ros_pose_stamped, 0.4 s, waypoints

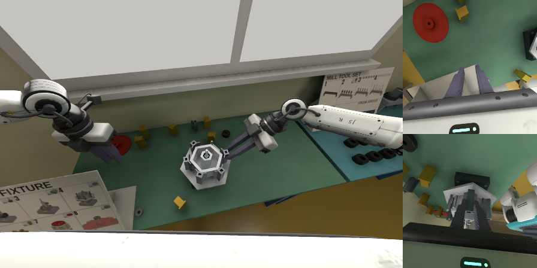R 411 -101 141, -13 63 -76, -98 -21 0, 21. L 363 315 175, 0 0 -100, 0 -100 0, 31. Base. Head 1 52. Camera 145 1 604, 62 1 -79, 2 -100 0
right_pose: {position: {x: 0.4115, y: -0.1012, z: 0.1412}, orientation: {x: -0.731, y: 0.590, z: 0.266, w: 0.217}}
right_gripper: {position: 0.0207}
left_pose: {position: {x: 0.3632, y: 0.3149, z: 0.1754}, orientation: {x: -1.000, y: 0.001, z: 0.000, w: 0.000}}
left_gripper: {position: 0.0306}
base: {forward: 0.0000, left: 0.0000, turn_left: 0.000}
head: {pan: 0.016, tilt: 0.907}

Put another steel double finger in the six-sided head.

right_pose: {position: {x: 0.4116, y: -0.1012, z: 0.1400}, orientation: {x: -0.729, y: 0.592, z: 0.266, w: 0.216}}
right_gripper: {position: 0.0357}
left_pose: {position: {x: 0.3627, y: 0.3148, z: 0.1754}, orientation: {x: -1.000, y: -0.006, z: -0.003, w: 0.002}}
